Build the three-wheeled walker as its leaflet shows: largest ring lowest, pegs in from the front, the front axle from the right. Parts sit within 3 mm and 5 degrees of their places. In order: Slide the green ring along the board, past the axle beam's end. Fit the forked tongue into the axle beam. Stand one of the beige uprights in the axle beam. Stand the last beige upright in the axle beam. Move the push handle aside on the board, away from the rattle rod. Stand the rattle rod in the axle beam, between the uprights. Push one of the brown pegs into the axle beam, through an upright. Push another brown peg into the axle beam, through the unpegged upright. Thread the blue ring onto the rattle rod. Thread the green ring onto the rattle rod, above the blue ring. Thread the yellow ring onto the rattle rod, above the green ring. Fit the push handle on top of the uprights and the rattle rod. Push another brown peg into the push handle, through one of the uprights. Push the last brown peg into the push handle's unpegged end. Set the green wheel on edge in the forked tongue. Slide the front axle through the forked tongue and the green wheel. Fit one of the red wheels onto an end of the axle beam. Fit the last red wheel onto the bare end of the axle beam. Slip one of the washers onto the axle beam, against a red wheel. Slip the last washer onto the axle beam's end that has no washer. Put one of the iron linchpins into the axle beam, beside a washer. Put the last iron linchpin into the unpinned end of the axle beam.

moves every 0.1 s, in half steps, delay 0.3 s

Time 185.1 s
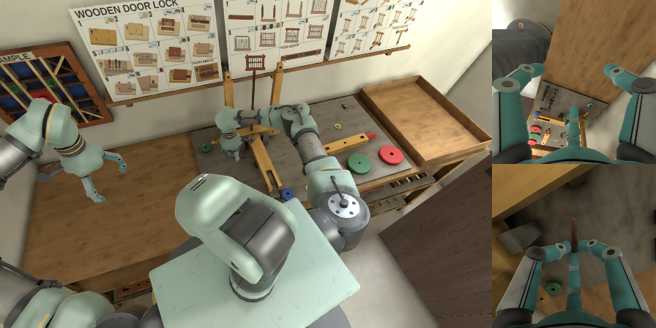C556 R492728412513599500445507417008t500487646i513507646m492504645e544642382 L403656337500600500404500530100t500558647i550471647m450471647e372606274

R501488493492454481500
R501488493492454481500t501513493i486487490
R501490493492456481500t501513493m509494494
R500492491492456481500t501513493
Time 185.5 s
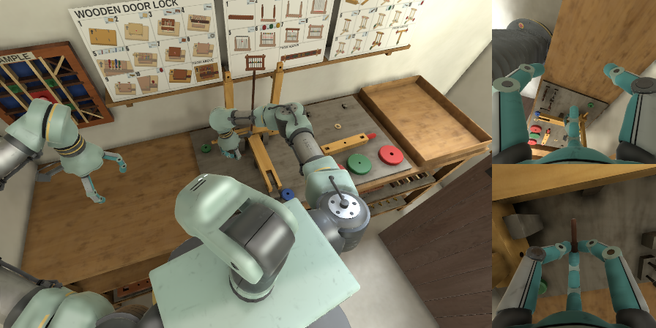C556 R493726411523597502469509405008t500487646i513507646m493504645e538642382 L403656337500600500404500530100t500558647i550471647m450471647e372606274

R500492491491456482500t501514493i485487489m510494494
R500492491491454482500t501514493
R503492492491454482500
R501494493491454482500
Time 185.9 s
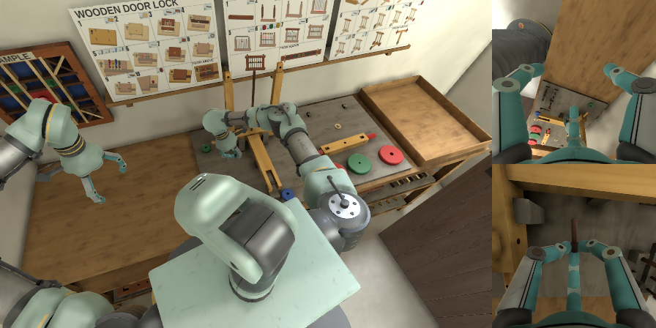C556 R493725410532595504494506400008t500487646i513507646m493504645e533642381 L403656337500600500404500530100t500558647i550471647m450471647e372606274

R501494493488454481500
R501496493488456481500
R499496494486456482500
R500496496487456484500
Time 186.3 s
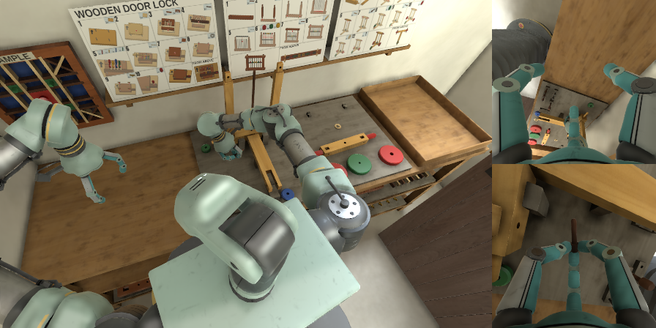C556 R493724409539592508520500402008t500487646i513507646m493504645e530642380 L403656336500600500404500530100t500558647i550471647m450471647e372606274

R500496496487454484500t501514493m509495495
R501498497485454485500
R501498497485454485500
R503500501484456486500
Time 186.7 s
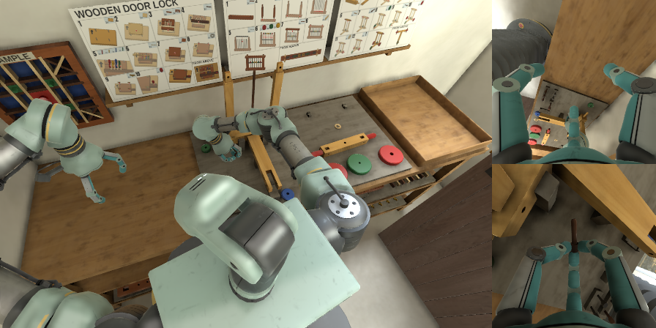C556 R492724409546588512543490410008t500487646i513507646m493504645e527644379 L403656336500600500404500530100t500558647i550471647m450471647e372606274

R502500504485456488500
R503500505483456489500
R502498508483456489500
R505498513482454491500
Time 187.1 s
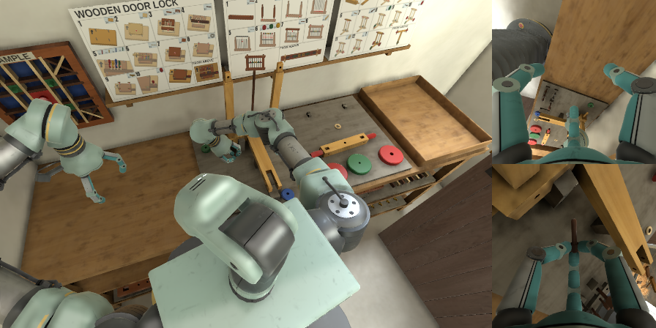C556 R492724409549585517563479425008t500487646i513507646m492504645e525645378 L403656336500600500404500530100t500558647i550471647m450471647e372606274

R505498518480454492500t501514493i485486489m508495495e499506498
R507500521479454495500t501514492
R507500526479456495500t501514492
R508498528483462498500t501514492
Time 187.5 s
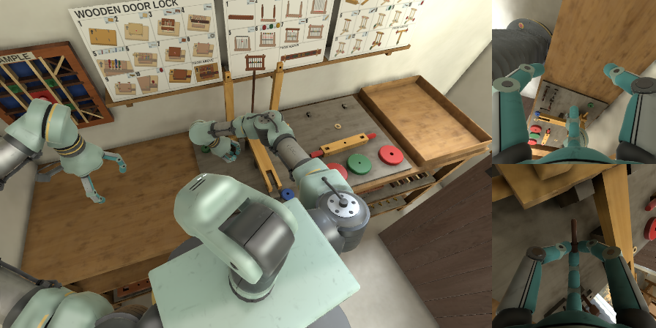C556 R492724411549584521578468446008t500487646i513507646m492504645e525646378 L403656336500600500404500530100t500558647i550471647m450471647e372606274

R508498523486470499500t501514493
R506498515491480500500t501514493
Rt501514493m507495496
Rt501514493
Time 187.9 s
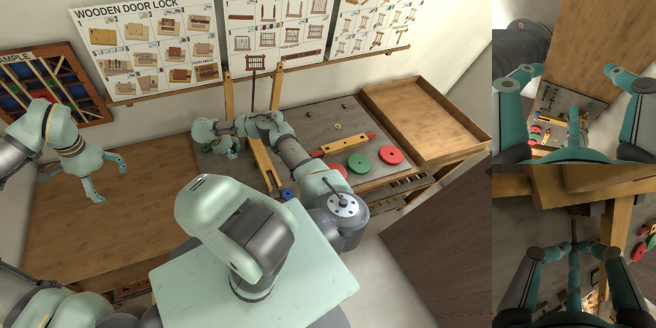C556 R493725415546586523587461469008t500488646i513507646m492504645e527647378 L403656336500600500404500530100t500558647i550471647m450471647e372606274

R504496498t501514493
Rt501514493
Rt502514493
R502496499t500513493i484491490m514492490
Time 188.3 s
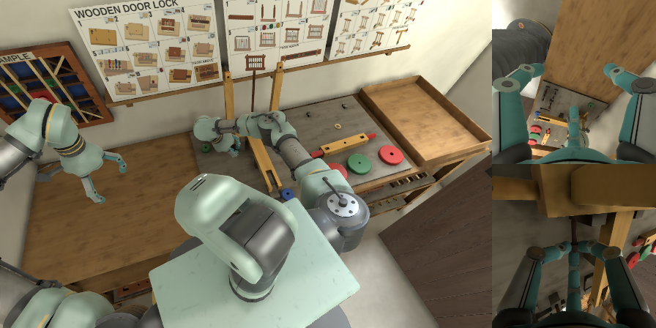C556 R493725417545586523589460476008t500487646i512507646m492504646e528647378 L403656336500600500404500530100t500558647i550471647m450471647e372606274

R500494500503500501500
R499492503506500503500
R498492505t500509496i490494494m509495494
R500494509505500502500
R503498496500500500500t500500502i501501503m498502504
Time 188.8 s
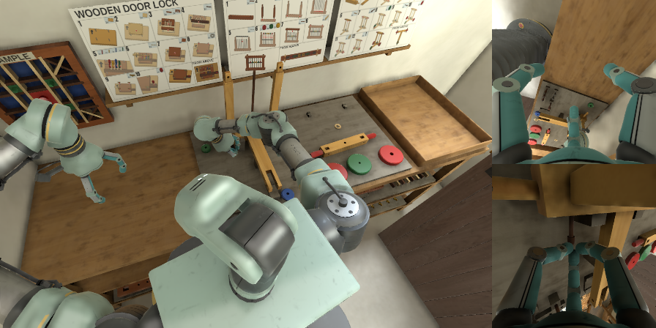C556 R493725417545586524589461476000t500492644i507504643m496502643e528647378 L403656337500600500404500530100t500558647i550471647m450471647e372606274

Rt500501502
R504498491497500499500t500503501i500500502m500500503
Rt500505500i497498501m502498501
Ri496498500
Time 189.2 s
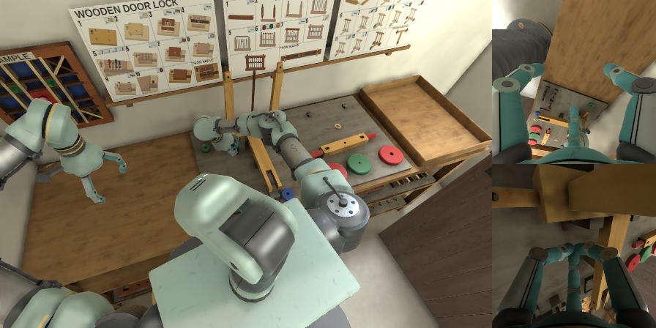C556 R493724418544586526589462475001t500491646i508505645m495503645e528647378 L403656336500600500404500530100t500558647i550471647m450471647e372606274

R503498496501500502500t500496499i502501500m495502499
R504498491508502507500t500494499i504502499m494503499
R506498486514506513500
R509500482522510520500
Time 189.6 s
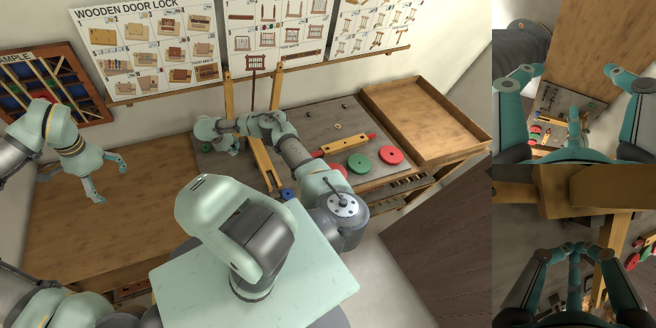C556 R493724418544586525589461475000t500492648i508505648m494504648e528647378 L403656336500600500404500530100t500558647i550471647m450471647e372606274

R509500482527514526500
R509504484530516532500
R510504488529518534500
R509506491528518535500
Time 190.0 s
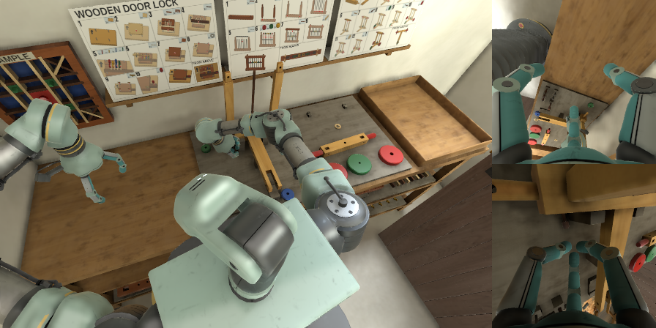C556 R493724416539587530590470470011t500487647i512507647m489507647e535646380 L403656337500600500404500530100t500558647i550471647m450471647e372606274

R507506496526520536500
R506506499524520537500
R505506502524520537500
R505506502524520537500
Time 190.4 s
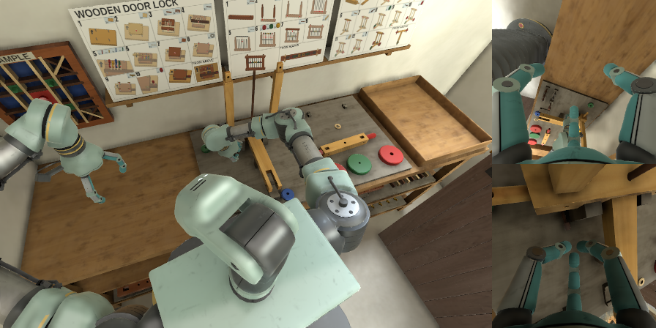C556 R494726415527587541590493458011t500486647i512507647m488507647e544647381 L403656336500600500404500530100t500558647i550471647m450471647e372606274

R505504502522522538500
R505504502521522536500
R505504502521524536500
R506504503521524536500
